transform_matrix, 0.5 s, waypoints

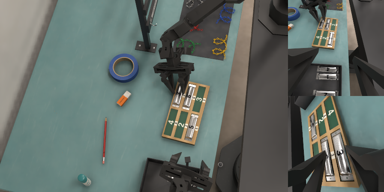R 424 -87 856, -27 64 -72, 89 -12 -44, 38. L 344 194 1007, -5 -70 -71, -97 20 -13, 66. Camera 307 484 2296, 15 -34 -93, -98 -16 -10
right matrix: 0.372 0.888 -0.271 0.424 0.761 -0.124 0.637 -0.087 0.532 -0.443 -0.722 0.856; gripper: 0.038
left matrix: -0.227 -0.973 -0.048 0.344 -0.688 0.195 -0.699 0.194 0.690 -0.125 -0.713 1.007; gripper: 0.066

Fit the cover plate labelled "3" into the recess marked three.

right matrix: 0.372 0.888 -0.271 0.424 0.761 -0.124 0.637 -0.087 0.532 -0.443 -0.722 0.854; gripper: 0.031
left matrix: -0.228 -0.973 -0.048 0.344 -0.690 0.196 -0.697 0.195 0.688 -0.126 -0.715 1.007
